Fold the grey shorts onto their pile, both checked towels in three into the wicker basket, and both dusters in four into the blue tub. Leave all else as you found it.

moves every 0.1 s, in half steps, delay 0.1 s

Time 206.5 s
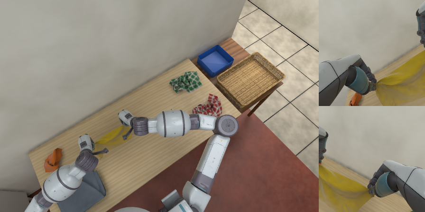C564 R430792361479598505443483580000t519555653i530565655m503560654e573754340 L381795325490599514557517419000t520453654i531437655m503440654e323782220

R463494548 L467508550e503504510
R463496550 L467510550e506506513
R463498550 L467514550e506508513
R463496552 L465512548e506506511
R463498550 L465512548
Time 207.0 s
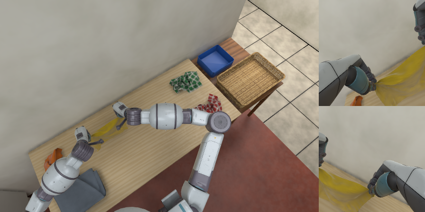C564 R421791374479598505443483580000t519555653i530565655m503560654e563750343 L372798339490599513557517419000t520453654i531437655m503440654e324782223

R461500550 L465510550
R460504557 L464514554
R455504563 L460514559
R453508566e447498512 L459516561e512502523
R455508562e449496512 L459516561e512500526
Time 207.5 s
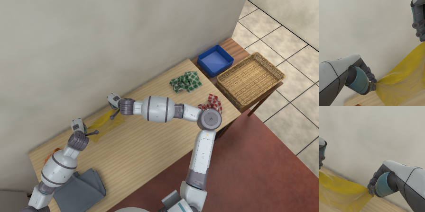C564 R410791389479598505443484580000t519555653i530565655m503560654e552750347 L363801353490599514557517419000t520453654i531437655m503440654e327785228

R461510552e455502509 L462518554e514504524
R468514543e463506510 L467520550e511508521
R482520527e479506505 L475524538
R493528509505500503500 L484528525
R507542491 L497538505504500501500
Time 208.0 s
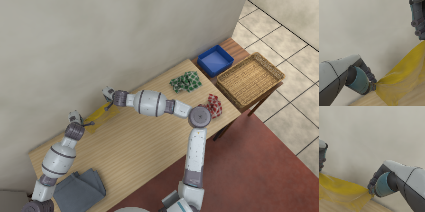C564 R401795402479598505443484580000t519555653i530565655m503560654e541751350 L353806367490599513557516419000t520453654i531437655m503440654e330786235

R519552477505502505500 L510546488507500503500
R523550468505502503500 L517552477505500505500
R525542462505500503500 L522550470505500503500e490528475
R528536459 L523542466504500501500e487522470
R534534456502500502500 L527538462504500501500e490522473
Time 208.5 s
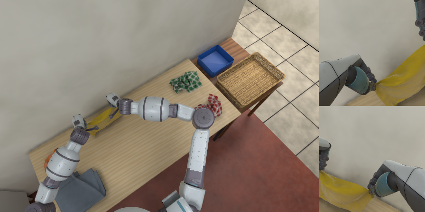C564 R405806396476597509444478580000t519555653i530565655m503560654e548757350 L356818364488598517556521420000t520453654i531437655m503440654e328793231

R535532452502500502500 L530534457502500502500e490522473
R535530452502500502500e541512490 L534534454502500502500e490520471
R535530452502500502500e537514490 L534530454502500502500
R533530452502500502500e537516490 L533532452500500502500
R533532452502500500500e535516491 L534534454500500502500
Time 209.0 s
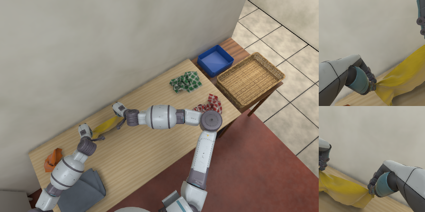C564 R414815384474596512445475579000t519555653i530565655m503560654e559761347 L363827353486597521556525421000t520453654i531437655m503440654e325799223

R534530454502498500500 L532532457502500502500
R534530454502498502500 L530532457502500502500
R532530455502500502500 L530532457502500502500
R532530455502500502500 L532530457
R532530457502500502500e530514487 L532532457500500502500e497516482
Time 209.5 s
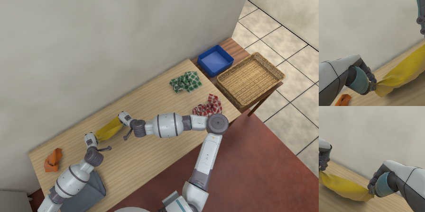C564 R422823371472595515445472578000t519555653i530565655m503560654e568767344 L372835341484596523555528422000t520453654i531437655m503440654e324805216

R534532454502500502500e530512487 L532532459502500502500e497514482
R534530454 L530532457502500502500e499518482
R532532455 L530532457e500520484
R532532457500500500500 L530532457e502520488
R530534457 L530534459e502522488
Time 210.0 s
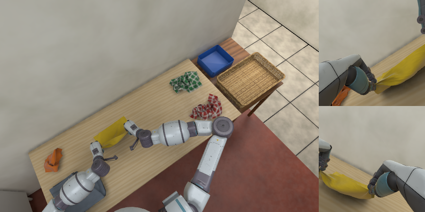C564 R431831360471594517445469578000t519555653i530565655m503560654e576772341 L380843329483595525555531422000t520453654i531437655m503440654e323810211

R530532459 L530532461e502520490
R528528461 L527530464e505520491
R525526466 L523528466e505518493
R520524471 L520522473500500502500e503514495
R518522475 L516522475e503514495
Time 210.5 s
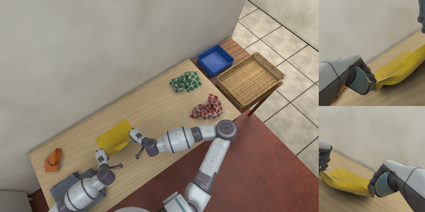C564 R438839349471594517445469578000t519555653i530565655m503560654e582776338 L387851319483595525555531422000t520453654i531437655m503440654e324816208

R515516481 L513518482e503512495
R512512484 L510512486e501508496
L507506493
hold
L500500500
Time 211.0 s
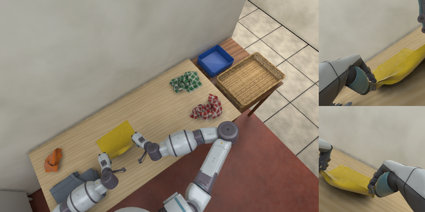C564 R442843344471594517445469578000t519555653i530565655m503560654e585778336 L391855314482595526554531422000t520453654i531437655m503440654e325818207

hold
hold
R493494509500500498500 L495496505498498498500
R483490523 L490490512497498496500
R473486538497500496500 L485486522495500497500
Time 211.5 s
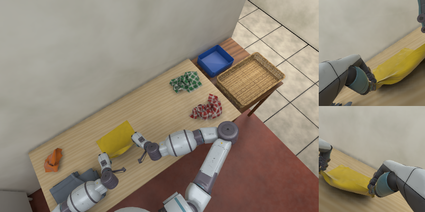C564 R441842345471594516445470578000t519555653i530565655m503560654e584778337 L390855315482595525555530422000t520453654i531437655m503440654e325818207

R467484548495500493500 L480486527493500497500
R461486552497500492500 L479488532493500495500e498482510
R460490555497500492500 L477492532495498495500e498484510
R460496557497500492500e453478521 L475498532495498495500e500488510
R460500559497500492500e453480521 L475500532495500495500
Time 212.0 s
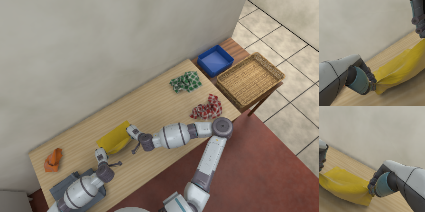C564 R433839357477596513443476579000t519555653i530565655m503560654e575774342 L385852322486597520557524421000t520453654i531437655m503440654e324814210

R460502557497500492500e453482521 L475500534495500495500
R462506554497500492500e450488520 L475502532493500495500
R462514554497500492500e450492520 L475506532493498497500
R464524554497500492500e448496518 L477512532495498497500
R463532552497500492500e448498518 L480520529495500495500
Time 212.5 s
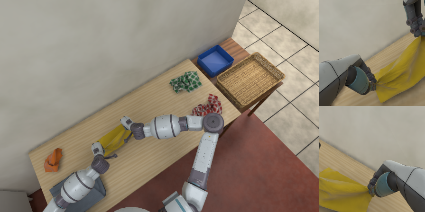C564 R423841372484598509442483579000t519555653i530565655m503560654e562769347 L379853330490599513558517420000t520453654i531437655m503440654e325812213

R467538548497500492500 L478522528495500495500
R468544543497500492500 L480526525493498495500
R472546541497500492500 L481526523493498495500
R475552536497500492500e449510512 L485530521493498495500
R480556531497498492500e451508509 L485532521495500495500
